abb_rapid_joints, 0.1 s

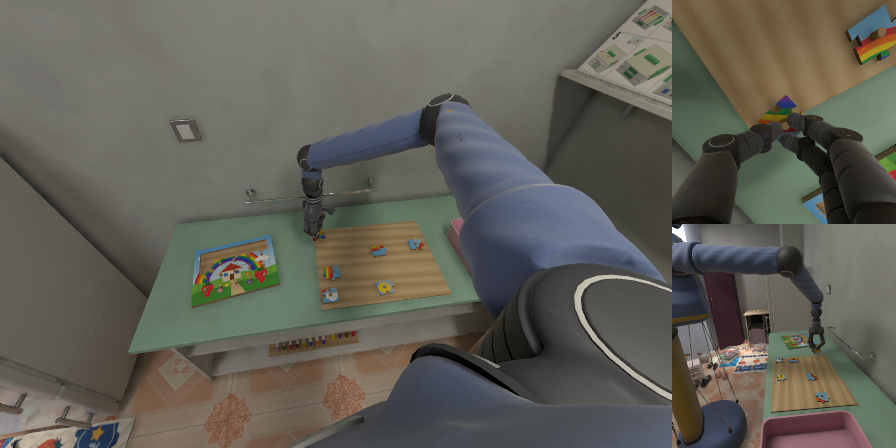R joints 85 41 -113 81 -63 -1 7, 830 -367 79, 1 0 -100, -56 83 -1, 0, tips 0 -13 176, 15 13 179, -15 7 176. Torso joints 823. Base. Head -31 45. Camera 129 -49 901, 60 -36 -71, -51 -86 0
MoveAbsJ [85.1,41.4,-113.4,81.4,-62.9,-0.7,6.5], vmax, fine, tool0;
g_MoveTo 0.5;
Set_thumb [0.0,-13.2,176.2];
Set_index [15.2,12.8,178.6];
Set_middle [-15.2,6.8,176.5];
Set_torso [823.0];
Set_base [0.0,0.0,0.0];
Set_head [-30.8,45.1];

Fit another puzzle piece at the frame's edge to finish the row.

MoveAbsJ [84.1,36.6,-111.6,80.0,-64.2,-1.2,10.1], vmax, fine, tool0;
g_MoveTo 0.0;
Set_thumb [0.0,-9.9,174.8];
Set_index [15.2,6.9,176.8];
Set_middle [-15.2,7.2,176.5];
